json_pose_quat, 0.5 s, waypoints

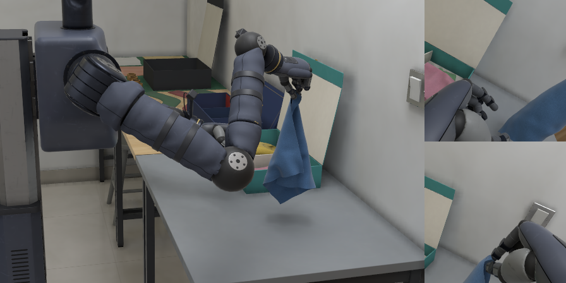R 585 -60 1167, 30 34 -89, 94 4 34, 0, tips 14 40 125, 17 53 126, 6 45 63, -10 43 56, -22 42 51. L 496 89 974, 41 -83 -38, -89 -45 0, 25, tips 15 -20 124, 15 -74 126, 7 -44 74, -10 -40 66, -21 -39 59. Base. Camera -38 -1567 1556, 25 92 -31, 97 -25 2
{"right": {"position": [0.585, -0.060, 1.167], "rotation": [0.000, -0.651, -0.722, -0.234], "gripper": 0.000, "thumb": [0.014, 0.040, 0.125], "index": [0.017, 0.053, 0.126], "middle": [0.006, 0.045, 0.063], "ring": [-0.010, 0.043, 0.056], "little": [-0.022, 0.042, 0.051]}, "left": {"position": [0.496, 0.089, 0.974], "rotation": [0.292, 0.707, -0.437, 0.473], "gripper": 0.025, "thumb": [0.015, -0.020, 0.124], "index": [0.015, -0.074, 0.126], "middle": [0.007, -0.044, 0.074], "ring": [-0.010, -0.040, 0.066], "little": [-0.021, -0.039, 0.059]}, "base": [0.000, 0.000, 0.000]}

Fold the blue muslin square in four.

{"right": {"position": [0.575, -0.059, 1.168], "rotation": [0.005, -0.524, -0.827, -0.206], "thumb": [0.017, 0.057, 0.119], "index": [0.019, 0.036, 0.120]}, "left": {"position": [0.502, 0.094, 0.972], "rotation": [0.323, 0.676, -0.480, 0.457], "middle": [0.007, -0.044, 0.073], "little": [-0.021, -0.040, 0.059]}}
